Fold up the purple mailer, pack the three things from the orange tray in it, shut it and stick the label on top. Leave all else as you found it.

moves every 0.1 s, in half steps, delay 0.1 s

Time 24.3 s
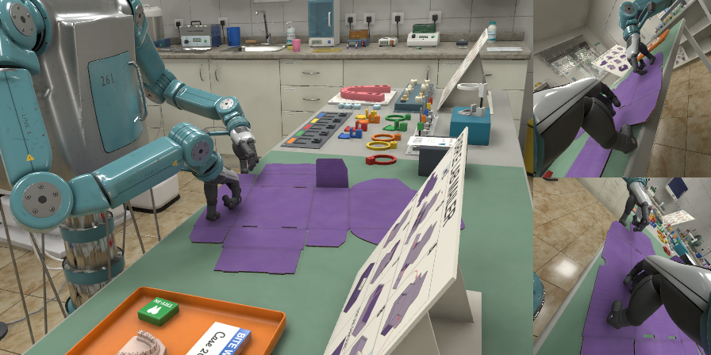C521 R471617508501600500550499586023t516520606i517572607m506544574e405580442 L482613562518588455468548581026t515482607i517426607m506456574e412566643

Rt500500501i499505503 L498474487487500495500t504496499
L498472484490500497500
R498516501 L498482487
Ri499506503
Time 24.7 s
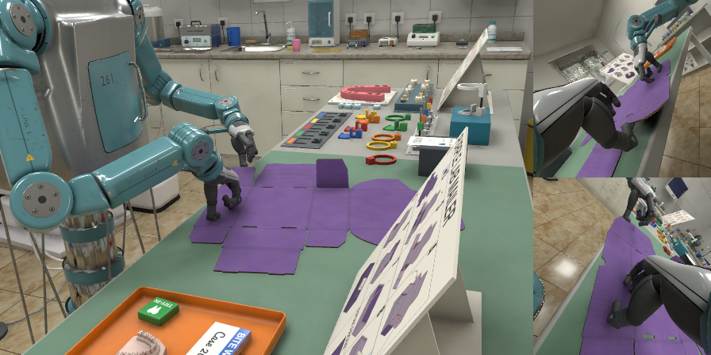C521 R471617508501600500550499586022t516520606i517572607m506544574e405580442 L482607561521583449470555578024t517480606i517426607m506456574e409567642

hold
Ri499507503 Lt504498500
L499502491
L497490482t503498501
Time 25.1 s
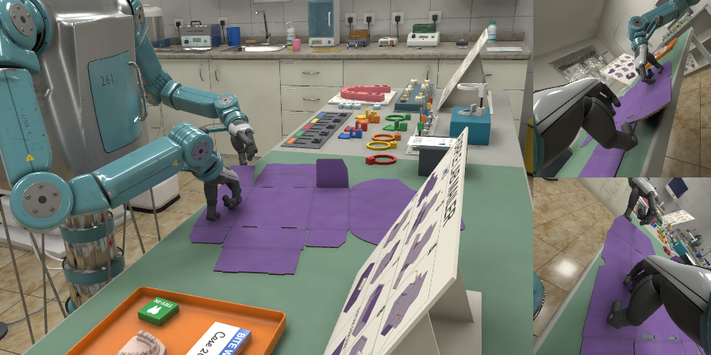C521 R471617508501600500550499586022t516520606i517572607m506544574e405580442 L482607560521583449469555577023t517479605i517426607m506456574e409567642

Rt500499501i499508503 L496476471t503499501
L497470461
L496472456t502500502e522496504
Ri498508503 L493478451
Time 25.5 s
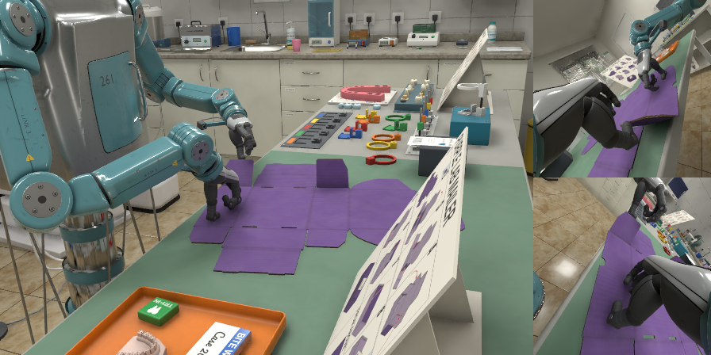C521 R471617508501600500550499586023t516520606i517573607m506544574e405580442 L482601555521583449469555577022t518478605i517426607m506456574e411566643

L493486449
L493498441t500502503
Ri498508503 L492510437t499504503
L493518439494500499500
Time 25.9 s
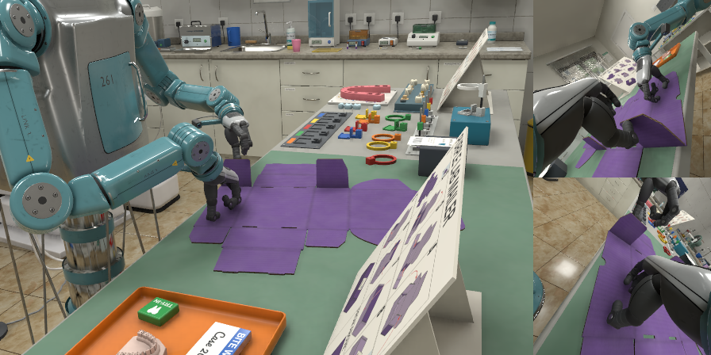C521 R471617508501600500550499587023t516520606i517573607m506544574e405580442 L480598544521583449469555577022t518478607i517426607m506456574e415568641

L492526444492500499500
L493532451490500497500t499501500
Ri499508503 L494534457492500496500
Rt501498501 L497534468492500496500t499501499
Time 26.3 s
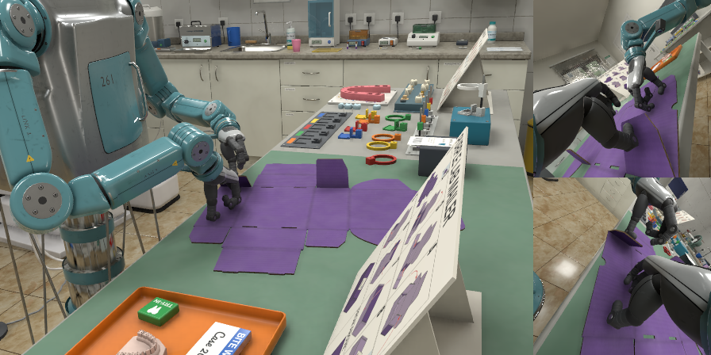C521 R471617508501600501550499587023t516520606i516574607m506544574e405580442 L478604532522580444470560574025t517481608i517426607m506456574e415575631

L498530480490500497500
L500520490t500500499
L500502500500500500500
Ri498508504 L503474522512500504500t501499499e500490514
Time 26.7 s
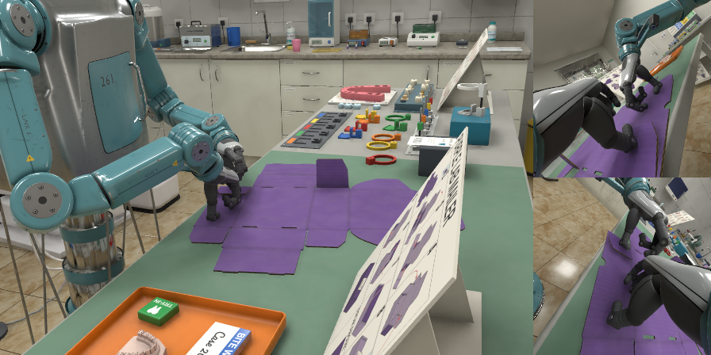C521 R471617508501600501550499587024t516520606i517574607m506544574e405580442 L478608528524577441471564572025t516481607i517426607m506456574e415577628

Rt502499501 L510446545521500509500e504482527
L514450558524498510500t501499500
L514470561520498508500
L513478560517500507500t499500500
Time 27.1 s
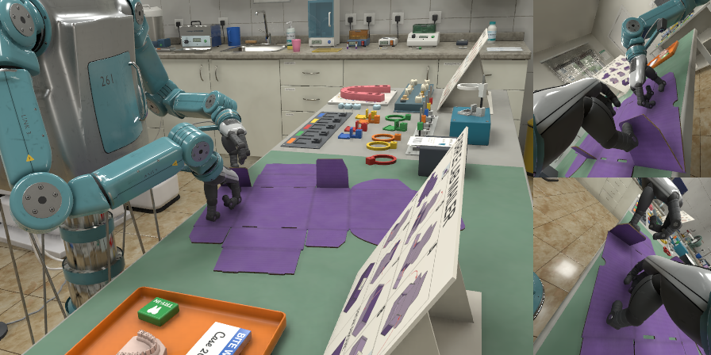C521 R471617508501600501550499587024t516520606i516574607m506544574e405580442 L479600538520586453468551580024t517480606i517426607m506456574e416574633

R499512498 L516480560517500507500t499500500
R502496499t503499501 L532488563517500507500e521472527
R506478498 L550496567515500507500e528474519
R525472497t499500500i499504502 L561500569515500507500e537472518
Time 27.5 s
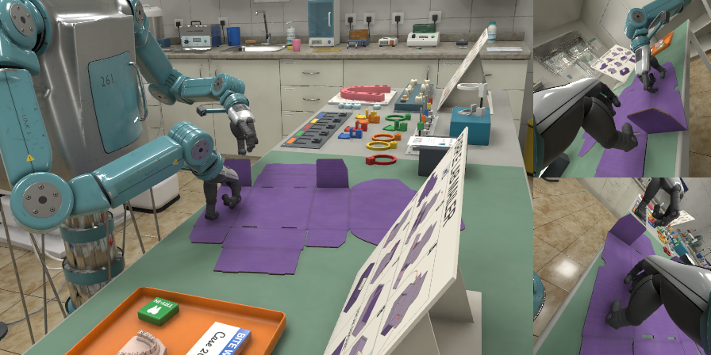C521 R471616507501600500550499587027t518519607i515580610m506544574e405580442 L484597552515592464466539585024t516480606i517426607m506456574e420567640

R540476494i501495498 L562500571516500506500e540470516
R547488491t498501499i501493497 L562500571516500506500e539474509
R550494491i501494497 L562500571516500506500
R551498493 L561500569516500506500
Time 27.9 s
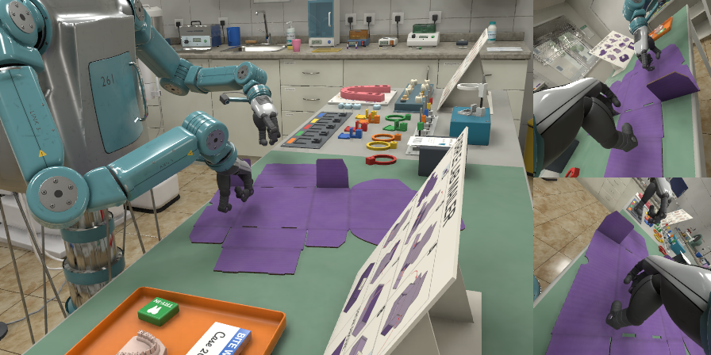C521 R479612506500600500550500587025t517519607i516576609m506544574e412578443 L497597568511596474464528589024t516480606i517426607m506456574e427561644

R551498493 L560504568515500507500
R550498491 L555518564515500507500
R549500490 L548536554513500505500
R543512492 L528562532
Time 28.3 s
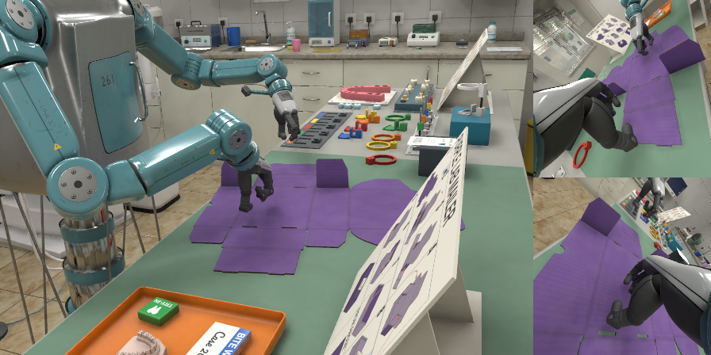C521 R490612504500600500550500587024t517520606i516574608m506544574e420575445 L510599583506599485464516592024t516480606i517426607m506456574e436558643

R534522496 L511580512
R519532496 L501570502
R506536498 L500544500502498499500
R500526500 L498522501
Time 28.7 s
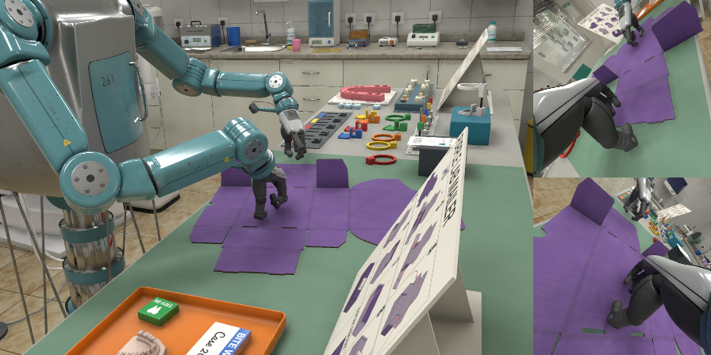C521 R497617503500600500550500587024t517520606i516574608m506544574e424574448 L512614585505599487464514592024t516480606i517426607m506456574e437561638

Rt501500500
hold
hold
Rt500500501 L500508497
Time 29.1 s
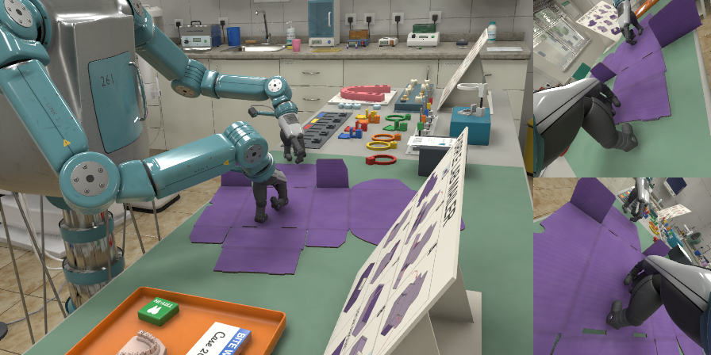C521 R497617503501600500550500587024t517520606i517573607m506544574e424574448 L512615585505599487463514592024t516480606i517426607m506456574e437562638

R497514500i500501502 L500516493
L500514490
L500506490
Ri499502502 L499502488
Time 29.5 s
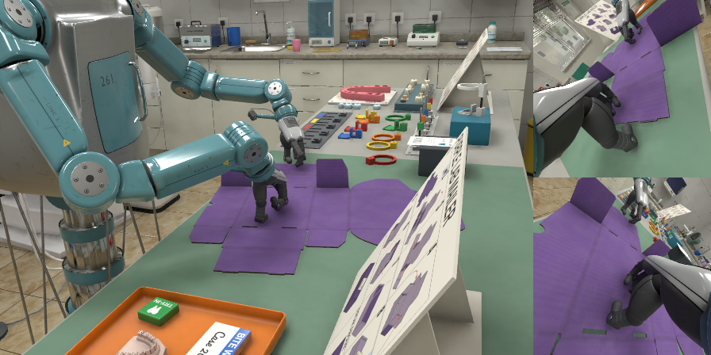C521 R497617503501600500550499587023t517520606i517573607m506544574e424574448 L512617584506599487463514592024t516480606i517426607m506456574e437563637

L499502488497500500500
L499498491487500495500
L498494494474502491500t501499500
Rt499500501 L499492496467502489500t502498500
